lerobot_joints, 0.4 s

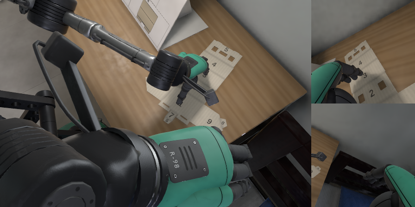R joints 46 69 -16 135 68 -98 47, 405 -254 330, 0 0 -100, 100 0 0, 96, tips 15 -12 123, 21 106 124, 4 106 125, -13 107 122, -28 104 102. L joints 46 2 -57 77 -2 -98 85, 533 -6 46, 1 0 -100, -81 -58 0, 96, tips 15 12 123, 21 -106 124, 4 -106 125, -13 -107 122, -28 -104 102. Torso joints 297. Base. Camera 362 -306 659, 9 41 -91, 96 -28 -3
{"right_j1.pos": 45.9, "right_j2.pos": 68.6, "right_j3.pos": -15.6, "right_j4.pos": 135.0, "right_j5.pos": 67.6, "right_j6.pos": -97.8, "right_j7.pos": 47.1, "right_grip.pos": 100, "right_thumb_x.pos": 14.9, "right_thumb_y.pos": -12.0, "right_thumb_z.pos": 123.1, "right_index_x.pos": 21.1, "right_index_y.pos": 105.6, "right_index_z.pos": 124.2, "right_middle_x.pos": 3.9, "right_middle_y.pos": 106.3, "right_middle_z.pos": 125.3, "right_ring_x.pos": -12.6, "right_ring_y.pos": 106.7, "right_ring_z.pos": 121.6, "right_little_x.pos": -28.2, "right_little_y.pos": 104.4, "right_little_z.pos": 102.2, "left_j1.pos": 45.8, "left_j2.pos": 1.7, "left_j3.pos": -57.0, "left_j4.pos": 76.9, "left_j5.pos": -2.3, "left_j6.pos": -97.7, "left_j7.pos": 85.0, "left_grip.pos": 100, "left_thumb_x.pos": 15.1, "left_thumb_y.pos": 12.0, "left_thumb_z.pos": 123.1, "left_index_x.pos": 21.1, "left_index_y.pos": -105.7, "left_index_z.pos": 124.2, "left_middle_x.pos": 4.0, "left_middle_y.pos": -106.2, "left_middle_z.pos": 125.3, "left_ring_x.pos": -12.5, "left_ring_y.pos": -106.9, "left_ring_z.pos": 121.5, "left_little_x.pos": -28.1, "left_little_y.pos": -104.4, "left_little_z.pos": 102.2, "t1.pos": 297.3, "forward.pos": 0.0, "left.pos": 0.0, "turn_left.pos": 0.0}

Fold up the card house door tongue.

{"right_j1.pos": 45.9, "right_j2.pos": 68.6, "right_j3.pos": -15.5, "right_j4.pos": 135.0, "right_j5.pos": 67.6, "right_j6.pos": -97.8, "right_j7.pos": 47.1, "right_grip.pos": 100, "right_thumb_x.pos": 14.9, "right_thumb_y.pos": -12.0, "right_thumb_z.pos": 123.1, "right_index_x.pos": 21.1, "right_index_y.pos": 105.6, "right_index_z.pos": 124.3, "right_middle_x.pos": 3.9, "right_middle_y.pos": 106.3, "right_middle_z.pos": 125.3, "right_ring_x.pos": -12.6, "right_ring_y.pos": 106.7, "right_ring_z.pos": 121.6, "right_little_x.pos": -28.2, "right_little_y.pos": 104.3, "right_little_z.pos": 102.2, "left_j1.pos": 44.8, "left_j2.pos": 1.4, "left_j3.pos": -57.4, "left_j4.pos": 74.8, "left_j5.pos": -3.0, "left_j6.pos": -95.3, "left_j7.pos": 85.8, "left_grip.pos": 100, "left_thumb_x.pos": 15.1, "left_thumb_y.pos": 12.0, "left_thumb_z.pos": 123.1, "left_index_x.pos": 21.1, "left_index_y.pos": -105.7, "left_index_z.pos": 124.2, "left_middle_x.pos": 4.0, "left_middle_y.pos": -106.2, "left_middle_z.pos": 125.3, "left_ring_x.pos": -12.6, "left_ring_y.pos": -106.9, "left_ring_z.pos": 121.5, "left_little_x.pos": -28.1, "left_little_y.pos": -104.4, "left_little_z.pos": 102.2, "t1.pos": 297.3, "forward.pos": 0.1, "left.pos": -0.1, "turn_left.pos": 0.0}
